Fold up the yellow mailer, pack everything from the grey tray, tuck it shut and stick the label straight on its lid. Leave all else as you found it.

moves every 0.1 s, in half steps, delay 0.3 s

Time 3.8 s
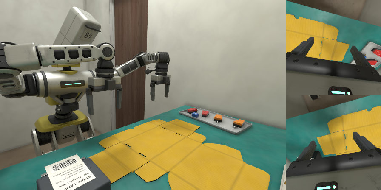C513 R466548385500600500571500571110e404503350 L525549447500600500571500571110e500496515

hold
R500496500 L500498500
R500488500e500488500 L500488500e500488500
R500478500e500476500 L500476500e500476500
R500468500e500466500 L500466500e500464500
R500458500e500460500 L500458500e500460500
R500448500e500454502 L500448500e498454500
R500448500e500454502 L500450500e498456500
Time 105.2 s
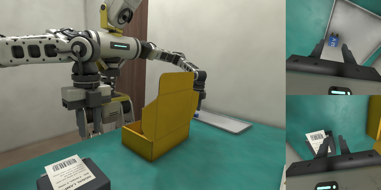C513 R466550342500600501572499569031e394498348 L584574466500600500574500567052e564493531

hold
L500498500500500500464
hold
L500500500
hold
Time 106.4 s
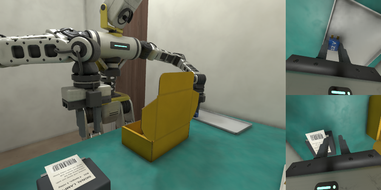C513 R466550342500600501572499569031e394498348 L583574465500600500574500567029e564494530

L420468414500496500500e532520429
L413488404e534534409
L413498402500498500500
L415500402
L419500400500498500500
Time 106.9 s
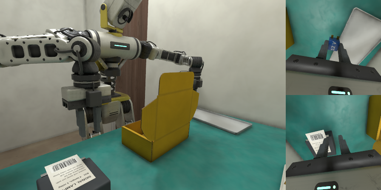C513 R466550342500600501572499569031e394498348 L569553451500600500572500569029e568493523

L423500396498496500500
L427502394
L429512396
L433530404e469520389
L452566431
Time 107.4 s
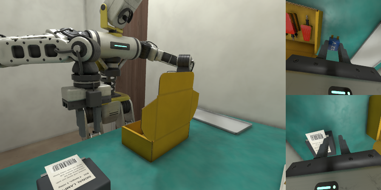C513 R466550342500600501572499569031e394498348 L547553424500600500571500571029e572504491

L475594461
L490584486
L498552498
L502522502
L502508502
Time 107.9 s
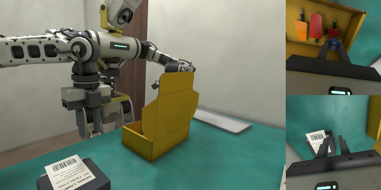C513 R466550342500600501572499569031e394498348 L532565403500600500570499571029e564512468

hold
hold
L500500500500500500513
hold
hold
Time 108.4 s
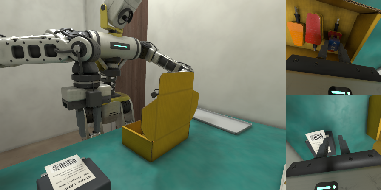C513 R466550342500600501572499569031e394498348 L532572403500600500571500571029e563515468

hold
L500494500
L500470500
L500444500
L500434502
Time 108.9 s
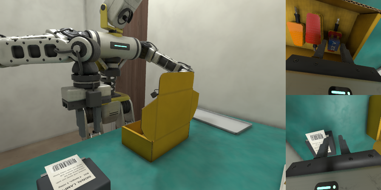C513 R466550342500600501572499569031e394498348 L532572403500600500571500571042e563515468

L498438504
L496440504
L496442502e508470490
L498464502
hold
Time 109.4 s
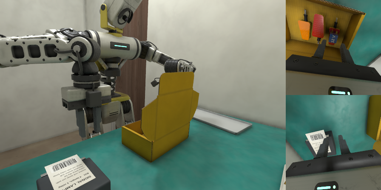C513 R466550342500600501572499569031e394498348 L532558403500600499571500571042e565510467

hold
hold
B498500495
B494500482
R498500500 L498498498 B488500465
B483501450
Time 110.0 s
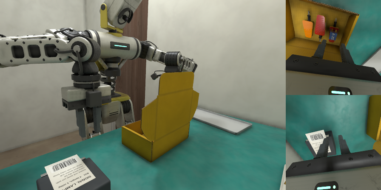C513 R466550342500600501572499569031e394498348 L531551404500600500571500571042e566506467

R496500500 B479501440
B478501438
B480501443
B485501455
B491501471
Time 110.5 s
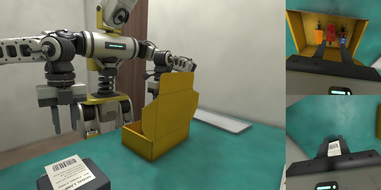C513 R444550346500600501581499559031e374498362 L518551398500600500580500560042e561506455

B495500492
R504500500 L502502500 B492500514
B483499533
R502498502 L502500504 B475499546
L500498504500500500500 B472499550
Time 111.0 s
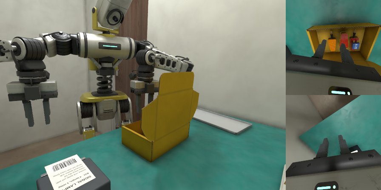C513 R423550354501600501588499547031e356498380 L503551395500600500587500549042e554506446

B475499543
B484499527
hold
hold
hold
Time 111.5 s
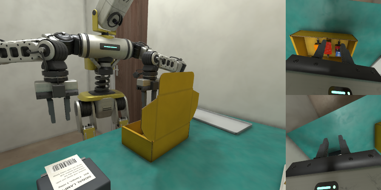C513 R436550362500600501580499560031e365498377 L509551416500600500579500561042e551506473

hold
hold
hold
R530496485500472500500 L522476507
R557490470500446500500 L546452515
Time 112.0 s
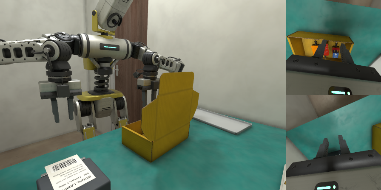C513 R437550363501600501579499561031e366498377 L509551417500600500578500563042e550506476

R571488464500436500500 L565450520
R571490462500434500500 L571458524500504500500
R569490462500434498500 L573460522490526500500
R571490462500434498500 L573462520482550502500
R571490462502434498500 L573462520478562503500
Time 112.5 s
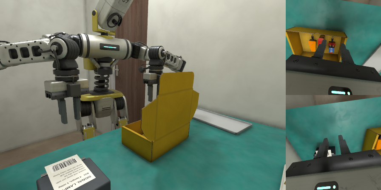C513 R447548358500600502557499582031e377501373 L517544420500600500578500563042e554502481

R571492462502434498500 L573462518476564503500
R571494464502434498500 L572464514476564503500
R571496466502434498500 L574466510478564503488
R575496468500434498500 L576470502478564503500
R577496472498436498500 L576478492476564503500
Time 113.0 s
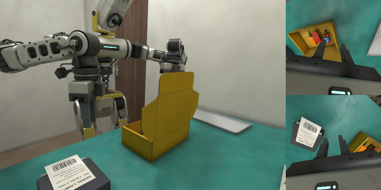C513 R465546347500600504499496600031e398500369 L537533425495599485597509524042e561496501

R579496478496436500500 L571490476476564503500
R576494484496438500500 L565502458476564503500
R548496489496460500500 L556512442476564503500
L546518441478560501500
L523512461486538498500
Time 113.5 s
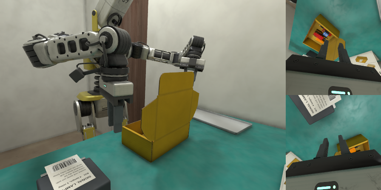C513 R485544340498600504442495582031e423495372 L557526424478593471593511465030e562495509

L506504486494514498500
L500500498
hold
hold
hold
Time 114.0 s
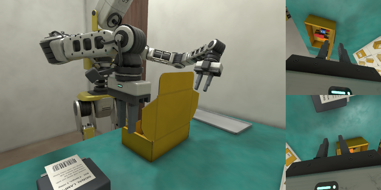C513 R491544338497600502429496570031e431493374 L566529413464588469571504430030e560497496

hold
R502502498
hold
hold
hold
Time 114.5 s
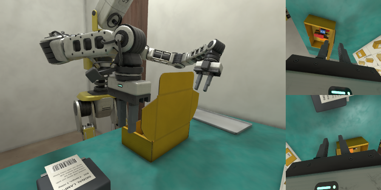C513 R491544338497600502429497570031e431493374 L566529413465588469571504430030e560497496

R512498516 L494516494
R527500529 L488534486e498506498
R535500537 L484544484e496512496
R535500535 L484544484
R535500535 L482544484
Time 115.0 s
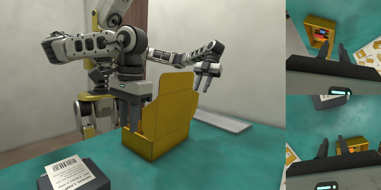C513 R493544340497600502429497570031e432493375 L565531412465588469571504430030e560497496

R531502531500500500497 L484540486500500500497
R519500520 L490524492
R506500508502500500497 L496508498500500500497
hold
R500500500500500498497 L500500500500500500497
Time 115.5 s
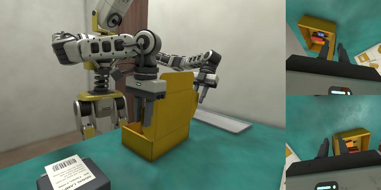C513 R502544349497600502429497570028e438493378 L561543409465588469571504430027e559501494

hold
R500500500500500500497 L500500500500500500497
hold
R500500500500500500497 L500500500500500500497
hold
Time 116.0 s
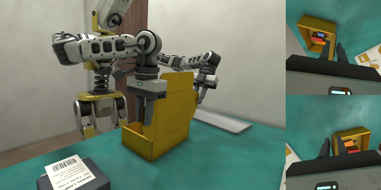C513 R502544349498600502429497570019e438493378 L561543409465588469571504430018e558502494

R500500500500500500497 L500500500500500500497
R500500500
R500500500500500500497 L500500500500500500497
hold
R500500500500500500497 L500500500500500500497
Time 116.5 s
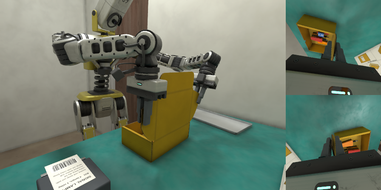C513 R503544349498600502429497570013e438493378 L561543409465588469571504430012e558502494

hold
R500500500500500500497
hold
L498500500500498500500
R496500504500510500507e494492492 L496500502500490500500
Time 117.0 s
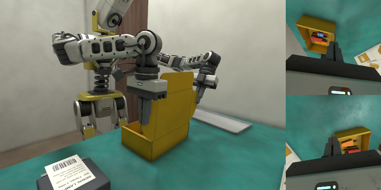C513 R503544349498600502429497570003e438493378 L561543408465588469571503430003e558502494

R492500508500520500500e486500490 L492500506500480500500
R490500512498534500500e482510490 L486500508500466500500
R488500518498546502500e478514493 L482500510500456500500
R487500522500554502500e478510491 L478500511498448500500
R489500524500556502500 L476498509494446502500
